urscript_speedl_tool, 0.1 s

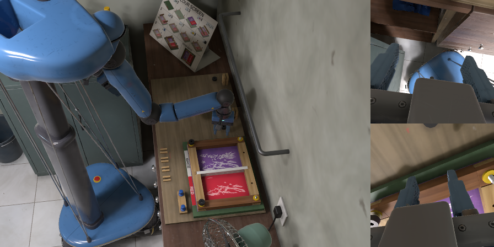R 163 1464 1152, 0 100 0, 99 0 -11, 44. L -331 1421 1401, 56 82 7, 12 1 -99, 94. Base. Camera 1547, 0 77 63, 100 0 0

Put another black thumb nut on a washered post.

speedl(in_tool([0.209, 0.036, 0.008, 0.01, -0.03, -0.04]), a=5) # right
rq_move(136) # right
speedl(in_tool([0.000, 0.000, 0.000, 0.00, 0.00, 0.00]), a=5) # left
rq_move(0) # left
set_base([0.000, 0.000, 0.00])
